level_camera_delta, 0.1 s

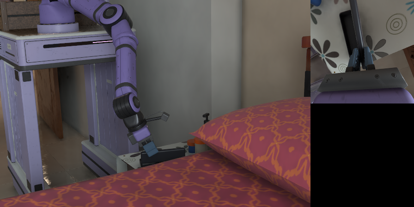R -31 516 1438, 42 90 12, 17 6 -98, 14. Camera 584, -1 23 97, 100 3 0

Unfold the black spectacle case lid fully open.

R501504496514500502495
